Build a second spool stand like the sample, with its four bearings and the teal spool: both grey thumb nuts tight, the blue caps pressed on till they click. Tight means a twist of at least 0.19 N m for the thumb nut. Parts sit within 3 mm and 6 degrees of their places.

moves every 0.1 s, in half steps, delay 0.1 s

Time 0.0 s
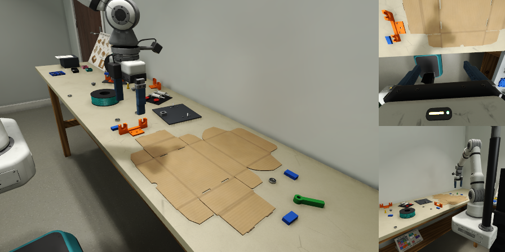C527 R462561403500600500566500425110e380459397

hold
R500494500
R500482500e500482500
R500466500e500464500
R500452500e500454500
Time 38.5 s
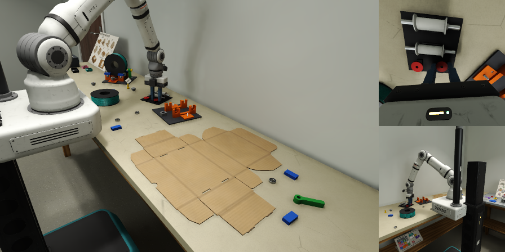C527 R462610545500600500595500468028e436474502

R503458496500498500500
R516454487500488500500
R534466473500474500500
R560476455500454500500
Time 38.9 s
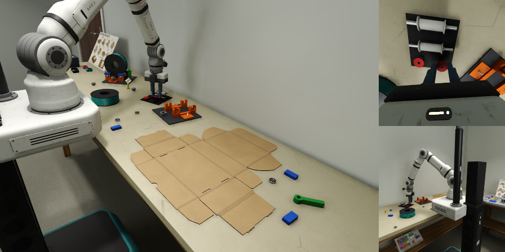C527 R463604544500600500596500471028e435470498

R576482442500440500500
R574490443500442500500
R562498454500452500500
R550506462499460498500
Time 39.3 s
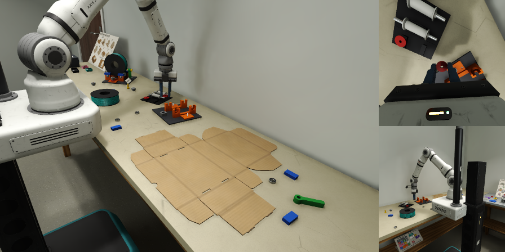C527 R477600534499600500600501507028e442467491

R543510466499466498500
R527508479500478500500
hold
hold
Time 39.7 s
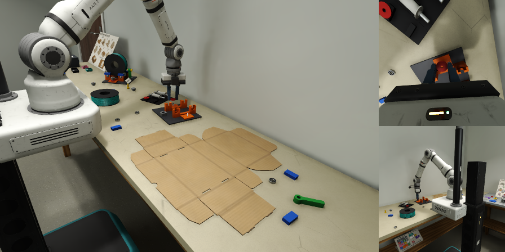C527 R485602527500600500595500530028e447468487

hold
hold
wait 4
R500502500
R499506498499500498500
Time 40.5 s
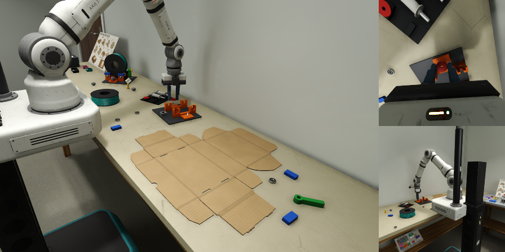C527 R485602527500600500595500531028e447468487

R501510497
R499510498
R502510499498500501500
R500508500
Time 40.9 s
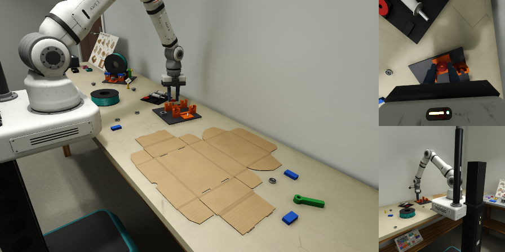C527 R486603527500600499595500531028e448469488

R500508500
R499508498
R499508498
R500508500
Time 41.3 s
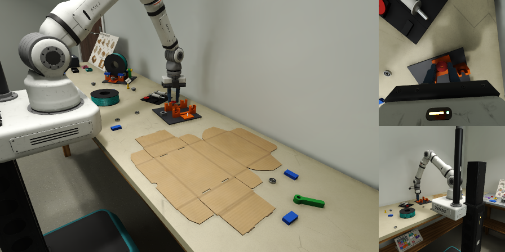C527 R486605527500600499595500531028e449471489

R500510500
R500510500
R500510500
R500510500
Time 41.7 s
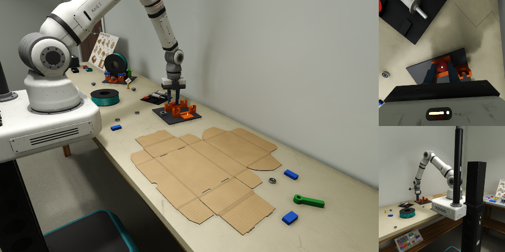C527 R485607527500600499595501531028e449472490

R500510500
R500510500
R500508500
hold
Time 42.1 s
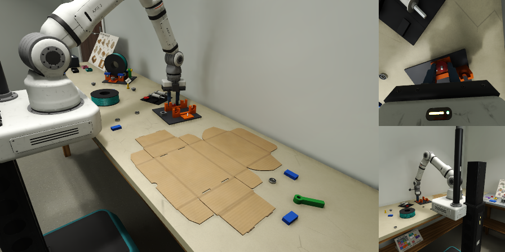C527 R486610527500600499595500531028e450473491

hold
R500502500500500500512
hold
hold
